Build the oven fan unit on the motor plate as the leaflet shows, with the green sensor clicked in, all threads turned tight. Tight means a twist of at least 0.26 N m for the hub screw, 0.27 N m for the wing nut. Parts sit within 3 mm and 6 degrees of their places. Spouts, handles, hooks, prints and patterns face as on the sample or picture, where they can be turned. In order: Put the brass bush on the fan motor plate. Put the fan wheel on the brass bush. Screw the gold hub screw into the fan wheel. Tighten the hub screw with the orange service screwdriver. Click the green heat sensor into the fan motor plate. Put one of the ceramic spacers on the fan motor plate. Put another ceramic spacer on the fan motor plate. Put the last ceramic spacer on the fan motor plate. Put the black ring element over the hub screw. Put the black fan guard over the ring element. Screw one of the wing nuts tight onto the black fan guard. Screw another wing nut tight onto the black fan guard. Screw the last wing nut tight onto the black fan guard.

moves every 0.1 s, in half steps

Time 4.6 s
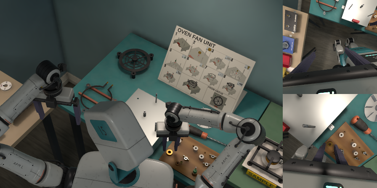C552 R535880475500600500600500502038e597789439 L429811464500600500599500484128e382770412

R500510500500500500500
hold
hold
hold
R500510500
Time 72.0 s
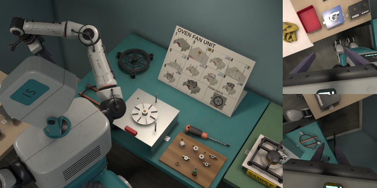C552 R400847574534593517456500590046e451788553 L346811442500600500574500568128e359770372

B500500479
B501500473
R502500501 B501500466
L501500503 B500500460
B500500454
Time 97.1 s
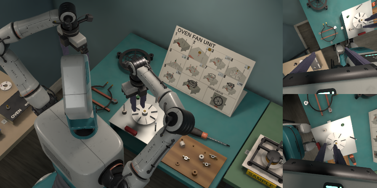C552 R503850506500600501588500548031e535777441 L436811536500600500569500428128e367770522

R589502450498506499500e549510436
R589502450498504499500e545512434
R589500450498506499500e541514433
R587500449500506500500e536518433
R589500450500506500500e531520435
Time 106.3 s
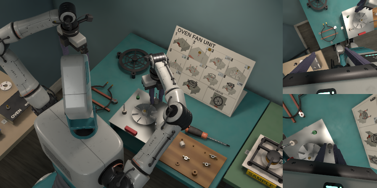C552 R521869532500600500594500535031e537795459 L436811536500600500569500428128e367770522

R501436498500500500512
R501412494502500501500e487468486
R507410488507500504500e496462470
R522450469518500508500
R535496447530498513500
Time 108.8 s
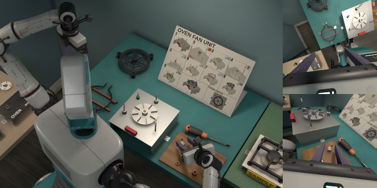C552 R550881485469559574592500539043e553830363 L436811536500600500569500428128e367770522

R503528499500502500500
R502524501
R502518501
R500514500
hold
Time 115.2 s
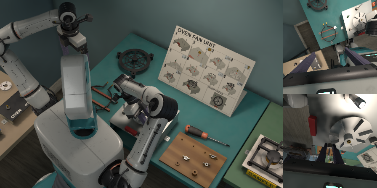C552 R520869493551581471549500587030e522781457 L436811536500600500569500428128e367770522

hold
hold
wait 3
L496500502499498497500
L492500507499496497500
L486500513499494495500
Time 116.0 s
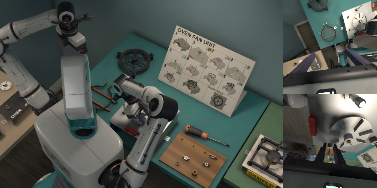C552 R520869493551581471549500587030e523781457 L435811537501600500570499429128e366771523

L483498518496490491500e472518500
L476500521495488488500e467524497
L472504525495486485500e462534501
L468508528493484484500e458542506
L467510529491484483500e457546510
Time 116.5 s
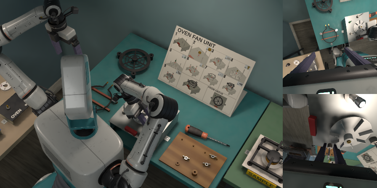C552 R520869493551581471549500587030e523781457 L429811543514599495577486438128e356779524

L466516531489486482500e458554513
L468524532488486481500e459562515
L473530531485486482500e463566520
L481536528484490484500
L488542528484494484500
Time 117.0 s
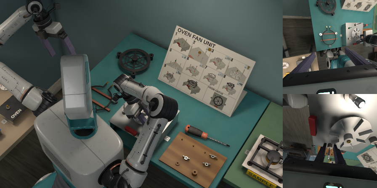C552 R520869493551581471549500587030e523781457 L421818552533593485580464452128e345798529

L498546524482496483500
L510546519480498486500e497578542
L522548515483504490500e509578552
L533548510484508491500e520570553
L544546504485512494500e533560558
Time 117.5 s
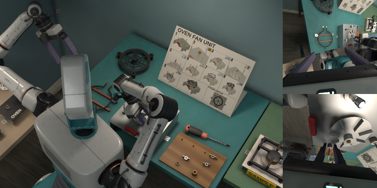C552 R520869493551581471549500587030e523781457 L425831557545583469573445459128e345819541

L554542499489514498500e543552562
L560536496492516502500e553540561
L558532499496514507500e559530557
Re497498501 L556528507501510510500e562514552
L555522509506508513500e563500543
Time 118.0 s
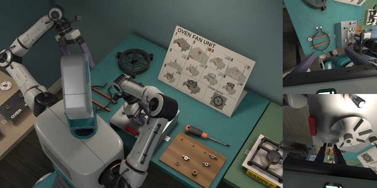C552 R520869493551581471549500587030e522780457 L440841557537582457569445454128e360829557

L558518508510508515500e570486543
Re499498502 L555516509513506517500e565476535
L547510511517504519500e558468527
L541504510520502518500e557464521
L537502512521500516500e554458515
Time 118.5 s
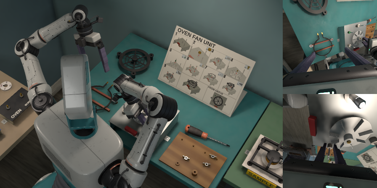C552 R520869493551581471549500587030e522780457 L454845559520593468574464444128e378822567

L530500515521498516500e548456509
L524496518523496516500e539458504
L520492518523496513500e537456500
L515490518521496512500e532458497
L512490516519496511500e524464495
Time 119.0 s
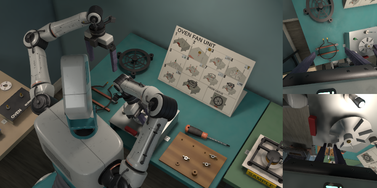C552 R520869493551581471549500587030e522780457 L461843564506599488580488441128e390810568

L510492515516496509500e519470495
L506492513513496505500e515476495
L503492511511496504500e509484496
Le506490497
L501498503502500501500
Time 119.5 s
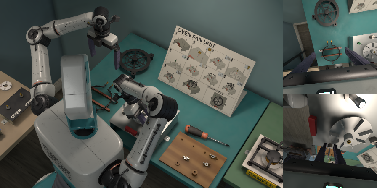C552 R520869493551581471549500587030e522780457 L462841567500600500582500443128e393804567

hold
hold
R500496500 L501504498500500500460
R500474500 L501526498500500500460e489500498
R500446500 L500554500500500500460e482506499
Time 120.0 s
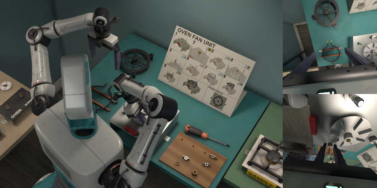C552 R520867493551581471549500587030e522779456 L463844567500600500582500443118e393804567

R501422498502500501500 L500576500500500500460e484522504
R507412492503502502540 L500592500500500500460e482534508
R524430475508512507500 L500598500500500500472e486536508
R540456458512520511500 L500596500e487534506
R550478450515524513500 L501586498
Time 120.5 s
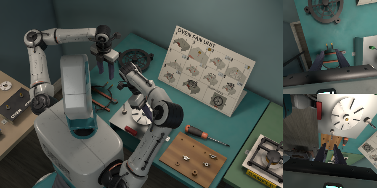C552 R524848488544585472556498583043e527772441 L462869567500600500582500443050e389812568

R548490449517526514500 L500570500
R548494449517526514500 L500550500
R551494448517524514500e550510406 L500532500
R551494448519524515500e543516402 L500514500
R548492449518526517500e539524405
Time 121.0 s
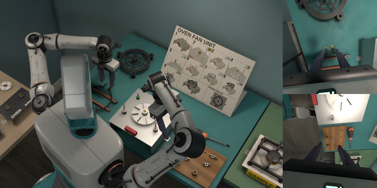C552 R538846474525595480575494566070e543775415 L463881567500600500582500443050e388816569

R550494450516526516500e534532409
R550492450517524514500e526536411
R549492452517524514500
R549492452515524513500
R545492459514522512500
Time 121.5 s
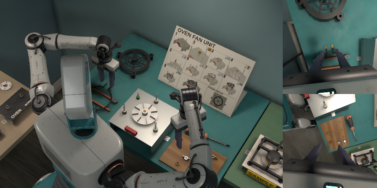C552 R552844460506600493589497545070e550786390 L463881567500600500582500443050e388816569

R535494467511518509500
R525496477508512507500
R515498486504508505500
hold
R501498498
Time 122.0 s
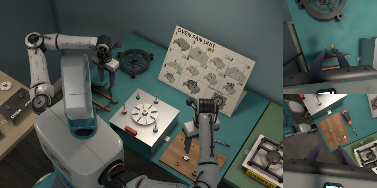C552 R558843454499600500594500535070e552793381 L463881567500600500582500443050e388816569

R500498500
hold
L500502500
L498512499
L498524499500498500500
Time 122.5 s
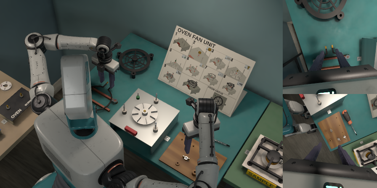C552 R558842454500600500594500535070e552792381 L462883567500600500582500443050e387817569

L500526500
L500522500
L500516500
L500512500
hold
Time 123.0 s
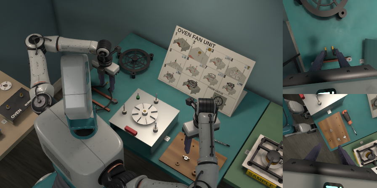C552 R558842454500600500593500535070e552792381 L462888567500600500583500444050e387819569

hold
hold
L500500500500500500460
L500500500500500500460
L500500500500500500460
hold
hold
L500500500500500500463
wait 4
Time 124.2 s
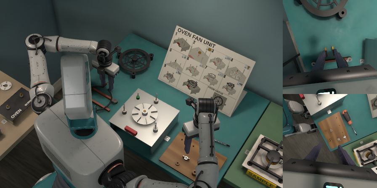C552 R558842454500600500593500535070e552792381 L462888567500600500582500443037e387819569

L500472500
L500444500
L500426500
L500418500e506468494
L500414500e504464493
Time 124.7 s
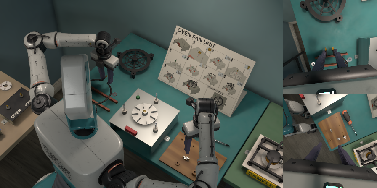C552 R558843454500600500593500535070e552792381 L462873567500600500582500443037e387814568

L501414498
L502414497500496500500
L505418491500488500500
L512442472500466500500
L520466454499446502500e525466493
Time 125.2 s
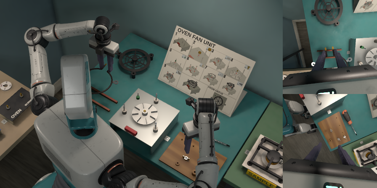C552 R558842454500600500593500535070e552792381 L464851564501600500589500455037e391805567

L526484448499436502500e526466492
L527494446500432500500e526472492
L525498445498432499500e526474492
L525498445498434499500e526472492
L524496447498432499500e528470488
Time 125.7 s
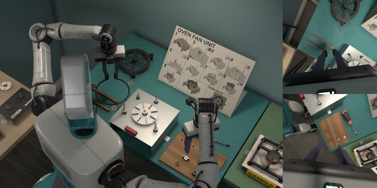C552 R558842454500600500593500536070e552792381 L471849549500600501598500517037e399797564

L524496447497432501500e529470486
L525496445498432499500e530470485
L525498445498432499500e529468482
L525496445498432499500e529466478
L527496446498432499500e530466476
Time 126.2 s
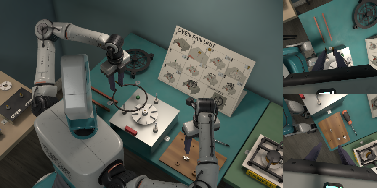C552 R558843454500600500594500535070e552792381 L477848534499600501567500574037e408787559

L527496446498434499500e529466473
L525496445498434499500e529466470
L525498445499432497500e528464468
L526496448499432497500e527464465
L524496447498432499500e527464460
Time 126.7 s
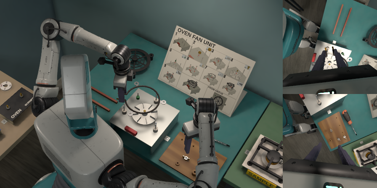C552 R558842454500600500593500536070e552792381 L484848519499600501508500600037e417777550

L525496445498432499500e528466456
L527496446499432497500e526466451
L527496446501432498500
L524496447501434498500
L524498447499434497500
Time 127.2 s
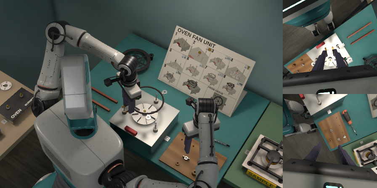C552 R558843454500600500593500535070e552792381 L491847504499600500445499584037e425767536

L523498453499440497500
L519500460500450500500
L512510475500468500500
L506518490499488497500
L501512498499498497500
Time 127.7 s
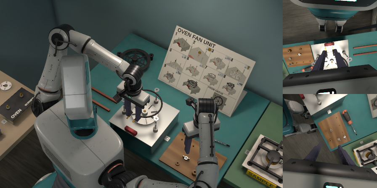C552 R558843454500600500593500535070e552792381 L496849495500600499418500557037e430764526

hold
hold
L500512500
L500524500e507498492
L500526500
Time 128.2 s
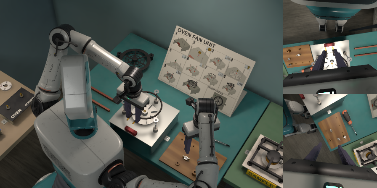C552 R558842454500600500593500535070e552792381 L496852495500600499418500557037e430764526

L500518500
L500514500
L500512500
hold
L500500500503500499500
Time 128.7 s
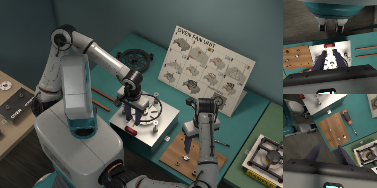C552 R558843454500600500593500535070e552792381 L496856495500600499418500557037e432764526

hold
hold
L500516500
L500536500
L500542500
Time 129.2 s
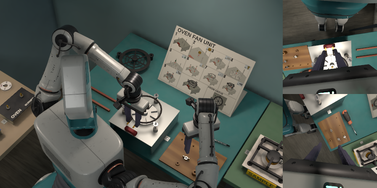C552 R558842454500600500593500535070e552792381 L496860495500600500418500557037e433765526

L500536500
L500526500
L500516500
L500506500
hold
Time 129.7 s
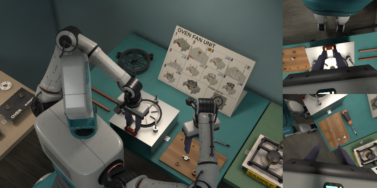C552 R558842454500600500593500535070e552792381 L496867495500600500418500557037e436766526

hold
L499502502499500502513
hold
hold
L500502500
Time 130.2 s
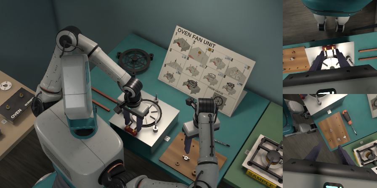C552 R558843454500600500593500535070e552792381 L496867495500600500418500557050e436766526

hold
hold
L500470500
L500440500
L500416504500498500500
L499412518500496500490
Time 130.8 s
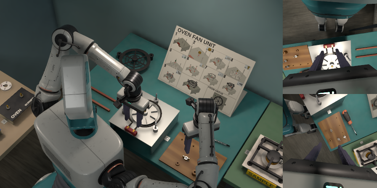C552 R558842454500600500593500535070e552792381 L496855495500600500417500556050e432764526

L500442553503490499500
L500484588505482499500e476512537
L500510604507480500500e483520546
L501520607507480500500e485520542
L499522606510480499500e486528548
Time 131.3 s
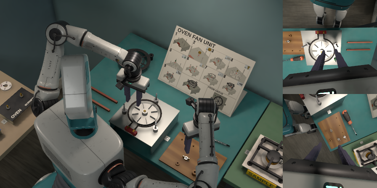C552 R558842454500600500593500535070e552792381 L496850518501600504410499543040e425767536

L499522606510480499500e488528544
L501522607508478498500e489524535
L499522606508478498500e490532541
L499522606508480498500e492536542
L499522606508480498500e496540544
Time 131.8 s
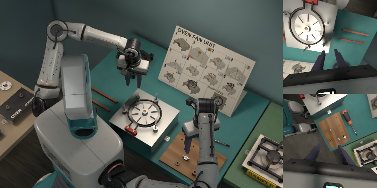C552 R558842454500600500593500535070e552792381 L495856548500599511403498524040e421776548

L500522604510480499500e497546545
L500522604510480499500e501546538
L500522604508480498500e502544533
L499522606508480498500e504542530
L499522606508480498500
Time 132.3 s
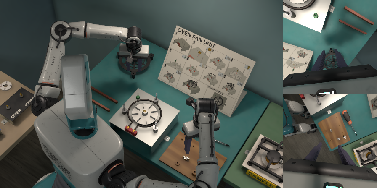C552 R558842454500600500593500535070e552792381 L495863577499598518400498504040e421789559

L500520604508480498500e515536518
L500520604508480498500e519542520
L499522601508480498500
L498526591507482500500
L502530573507486500500
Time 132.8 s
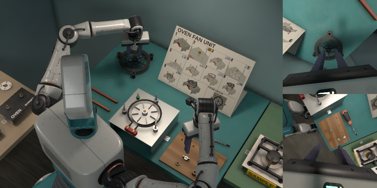C552 R558842454500600500593500536070e552792381 L494869605495597523401499485040e427799563

L503530543
L503526515503498499500
L501514503
L503504499
hold
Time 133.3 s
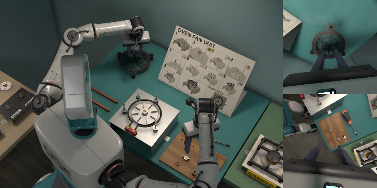C552 R558842454500600500593500535070e552792381 L495875611495597525402500481040e430803564

hold
L504512498
L505524496501502498500
L502528497
L500524500
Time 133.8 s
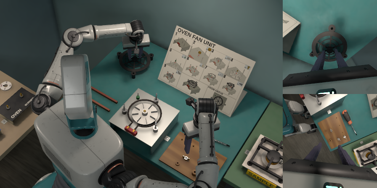C552 R558842454500600500593500535070e552792381 L495879610496597526402500482040e429804564

L500518500
L500512500
L500506500
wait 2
L500500500500500500460
hold
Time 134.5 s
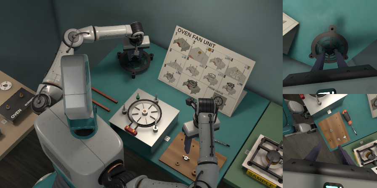C552 R558842454500600500593500535070e552792381 L495882610496597526402500482040e429805565

hold
hold
hold
hold
L500472500
L500444500
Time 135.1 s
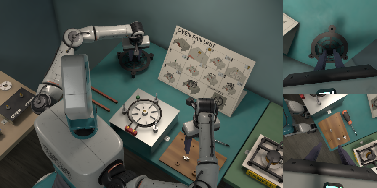C552 R558843454500600500593500535070e552792381 L495880610495597525402500482028e429805565

L503422499
L501414498
L500410500
L500412500
L502412497500504500500
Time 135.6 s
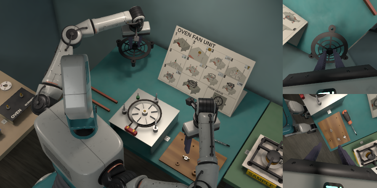C552 R558842454500600500593500535070e552792381 L495857610496597525402501482028e431797561

L503416488502514501500
L506440469502536501500
L511466449500556500500
L513482441500566500500
L513490438500568500500
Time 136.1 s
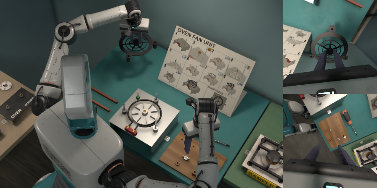C552 R558842454500600500593500536070e552792381 L498843600506596526402500522028e424791559

L514494436498568499500
L512494435497568501500
L512496435499568502500
L512496435500568500500
L512494435498566499500
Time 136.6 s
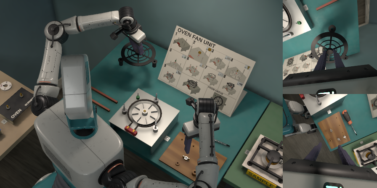C552 R558843454500600500593500535070e552792381 L501842582520596517437500577028e414792562

L510494434497566501500e491504504
L510496434499568502500e496504502
L510494434500568500500e501506503
L507494435500568500500e505508503
L507494435500568500500e510508503
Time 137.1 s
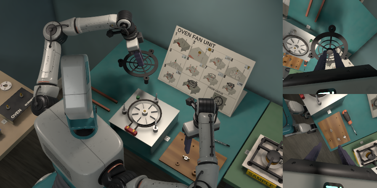C552 R558843454500600500594500535070e552792381 L504840564526597501497500600028e414794563

L508494433500568500500e517508503
L508494433500568500500e521506500
L506494434500568500500e526506499
L505494436499568502500e532506497
L505494436499568502500e538504494
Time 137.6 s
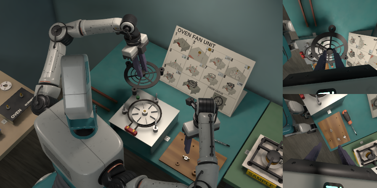C552 R558842454500600500593500535070e552792381 L506839546521597485560500580028e420796563

L505494436500568500500e539504492
L505494436500568500500e541504489
L504494438498568499500e545502487
L504494438498568499500
L503494439500568500500
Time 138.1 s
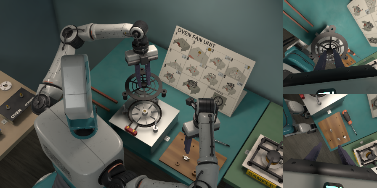C552 R558842454500600500593500535070e552792381 L507838528507596475597500526028e433797560

L503494439500568500500
L503498439500566500500
L502508448500558500500
L502518460500548500500
L502524476500528500500
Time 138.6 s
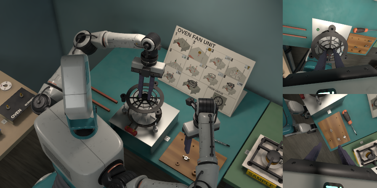C552 R558842454500600500593500535070e552792381 L508839513491597475595500468028e447799553

L501524491e502506501
L498514499498500499500
hold
L500498500500500500500
hold
